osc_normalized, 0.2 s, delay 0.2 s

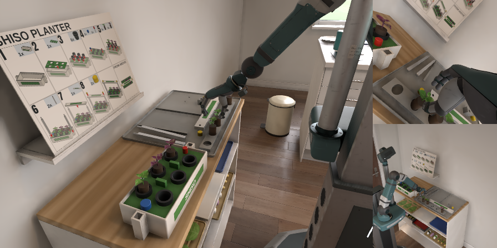R 38 555 974, 0 9 -100, -1 100 9, 45, tips 15 17 124, 22 77 125, 4 76 125. Base. Camera -798 324 1438, 80 33 -51, 36 -93 -4

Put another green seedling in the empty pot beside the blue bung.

[0.010, 0.003, -0.101, 0.000, 0.000, 0.000, 0.06, 0.000, 0.000, 0.000, 0.000, 0.000, 0.000, 0.000, 0.000, 0.000, 0.000, 0.000, 0.000]
